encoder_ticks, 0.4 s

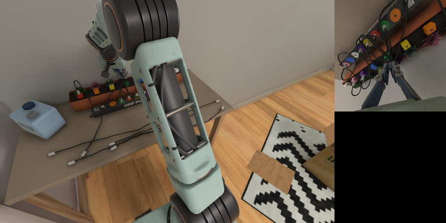R joints -7 30 2 85 -28 40 51, 704 12 927, 49 -22 -84, 43 90 1, 11. Torso joints 210. Base. Camera -7 100 1348, 63 -30 -71, -43 -90 0
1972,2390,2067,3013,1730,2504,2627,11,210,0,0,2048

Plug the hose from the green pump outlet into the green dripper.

1971,2389,2066,3015,1729,2503,2627,0,210,0,0,2048
